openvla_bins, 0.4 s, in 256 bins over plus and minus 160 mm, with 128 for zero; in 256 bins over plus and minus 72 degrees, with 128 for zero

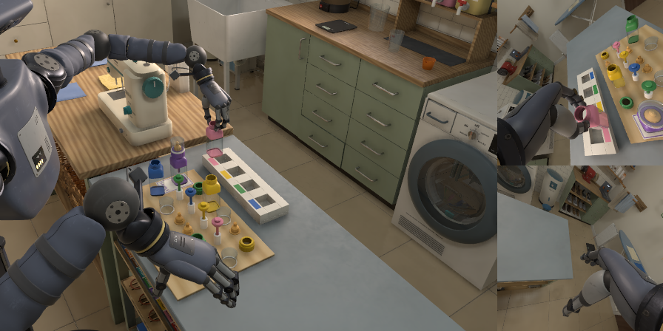R -89 203 768, -4 82 57, 100 0 7, 96, tips 15 -12 123, 21 106 124, 4 106 125, -13 107 122, -28 104 102. L -112 -135 1542, -4 83 56, -72 -41 56, 27, tips 15 -24 124, 24 -65 126, 6 -67 125, -10 -42 56, -22 -41 51. Base. Camera 987, 4 -82 -57

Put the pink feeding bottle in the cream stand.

128 128 128 128 128 128 255 128 128 128 128 128 128 128 128 128 128 128 128 128 128 128 147 130 174 129 122 124 31 128 128 128 128 128 128 128 128 128 128 128 128 128 128 128 128 128 128
